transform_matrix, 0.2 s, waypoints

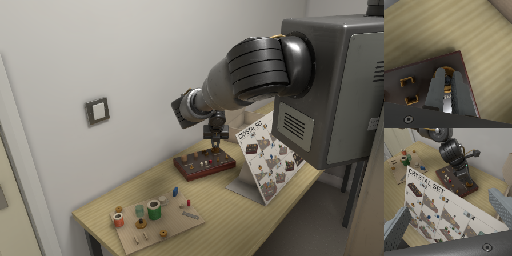R 493 -161 401, 25 80 -54, 97 -21 14, 110. L 691 106 76, 43 -15 -89, -32 -95 0, 11. Base. Camera -420 532 709, 87 -25 -42, -29 -96 -3
right matrix: 0.001 0.969 0.249 0.493 0.558 -0.207 0.804 -0.161 0.830 0.138 -0.541 0.401; gripper: 0.110
left matrix: 0.842 -0.323 0.433 0.691 -0.288 -0.946 -0.146 0.106 0.457 -0.002 -0.890 0.076; gripper: 0.011
base: 0.000 0.000 0.000

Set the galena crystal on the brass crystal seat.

right matrix: 0.002 0.969 0.248 0.494 0.558 -0.207 0.804 -0.161 0.830 0.137 -0.541 0.401
left matrix: 0.842 -0.323 0.433 0.691 -0.288 -0.946 -0.146 0.106 0.457 -0.002 -0.890 0.074; gripper: 0.024
